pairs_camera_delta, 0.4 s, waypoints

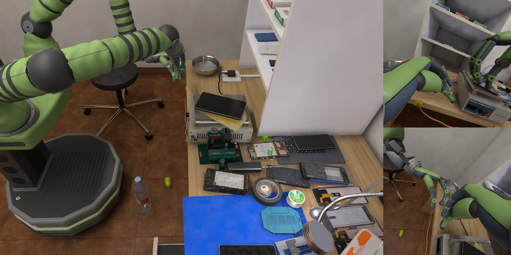R -56 -216 1094, 3 69 73, 28 -70 65, 13, tips 14 26 146, 23 53 144, 6 56 144. L -64 -227 1193, 51 85 -14, -86 50 -9, 23, tips 15 -23 147, 24 -60 144, 6 -60 144. Camera 1560, 1 -70 -72

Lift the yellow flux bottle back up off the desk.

R: position x=-53 y=+64 z=-84 rotation rx=+0.1 ry=-0.1 rz=+0.0 grip=-13 thumb thumb_x=+1 thumb_y=+11 thumb_z=+0 index index_x=-1 index_y=-5 index_z=-2 middle middle_x=+0 middle_y=-5 middle_z=-2 | L: position x=-66 y=+24 z=+89 rotation rx=+17.4 ry=-3.5 rz=+8.7 grip=+40 thumb thumb_x=+0 thumb_y=+21 thumb_z=-1 index index_x=-1 index_y=-19 index_z=+0 middle middle_x=+0 middle_y=-20 middle_z=+0
